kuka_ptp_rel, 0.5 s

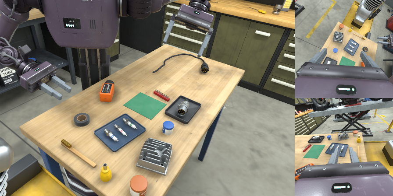R joints -10 37 -4 138 -54 -12 -129, 392 -31 170, 43 83 -35, 88 -48 -6, 33. L joints 80 127 -49 136 -63 39 -72, 340 359 324, 54 -37 -76, -33 -92 21, 110. Torso joints 769. Base. Camera 968 176 588, -79 10 -60, 8 99 7

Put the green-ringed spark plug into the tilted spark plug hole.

R: PTP_REL {A1 10.67, A2 -14.73, A3 -27.41, A4 -6.42, A5 11.19, A6 -35.24, A7 -6.69}
L: PTP_REL {A1 0.16, A2 0.21, A3 -0.04, A4 0.16, A5 0.02, A6 0.10, A7 0.00}
